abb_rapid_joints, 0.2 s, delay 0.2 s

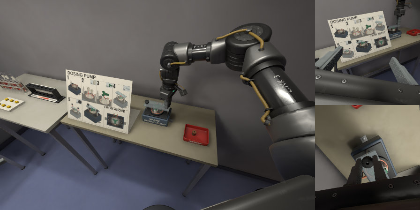R joints 106 19 -116 83 -71 17 108, 593 -194 993, 0 0 -100, -70 71 0, 24. L joints 11 101 -57 106 34 40 -119, 446 467 1083, 63 -76 -15, -76 -56 -34, 110. Torso joints 768. Head -14 44. Camera 129 -20 1468, 70 -17 -70, -24 -97 0
T_ROB_R: MoveAbsJ [105.5,18.9,-116.3,82.6,-70.8,17.2,108.4], vmax, fine, tool0;
T_ROB_R: g_MoveTo 24.1;
T_ROB_L: MoveAbsJ [11.1,100.7,-56.7,106.2,33.7,40.3,-119.1], vmax, fine, tool0;
T_ROB_L: g_MoveTo 110.0;
Set_torso [768.4];
Set_head [-13.9,44.1];

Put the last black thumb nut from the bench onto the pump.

T_ROB_R: MoveAbsJ [103.6,19.5,-112.5,81.8,-74.1,15.2,156.9], vmax, fine, tool0;
T_ROB_R: g_MoveTo 13.1;
T_ROB_L: MoveAbsJ [11.2,100.7,-56.7,106.2,33.7,40.4,-119.0], vmax, fine, tool0;
Set_torso [767.5];
